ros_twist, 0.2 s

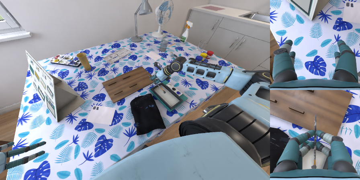R 483 -364 81, 46 26 -85, 50 -87 0, 0, tips 19 -7 130, 19 9 130, -19 8 130, -19 -8 131. L 351 360 122, 46 -21 -86, -42 -91 0, 112, tips 19 66 131, 19 -66 131, -19 -66 131, -19 66 131. Base. Head -26 52. Camera 119 -34 566, 55 -27 -79, -44 -90 0

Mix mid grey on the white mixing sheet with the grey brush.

right_twist: {linear: {x: -0.014, y: 0.025, z: 0.002}, angular: {x: 0.00, y: 0.00, z: 0.00}}
right_gripper: {position: 0.000}
right_thumb: {thumb_x: 0.000, thumb_y: 0.000, thumb_z: 0.000}
right_index: {index_x: 0.000, index_y: 0.000, index_z: 0.000}
right_middle: {middle_x: 0.000, middle_y: 0.000, middle_z: 0.000}
right_ring: {ring_x: 0.000, ring_y: 0.000, ring_z: 0.000}
left_twist: {linear: {x: 0.000, y: 0.000, z: 0.000}, angular: {x: 0.00, y: 0.00, z: 0.00}}
left_gripper: {position: 0.112}
left_thumb: {thumb_x: 0.000, thumb_y: 0.000, thumb_z: 0.000}
left_index: {index_x: 0.000, index_y: 0.000, index_z: 0.000}
left_middle: {middle_x: 0.000, middle_y: 0.000, middle_z: 0.000}
left_ring: {ring_x: 0.000, ring_y: 0.000, ring_z: 0.000}
cmd_vel: {linear: {x: 0.000, y: 0.000}, angular: {z: 0.00}}
head: {pan: 0.00, tilt: 0.00}
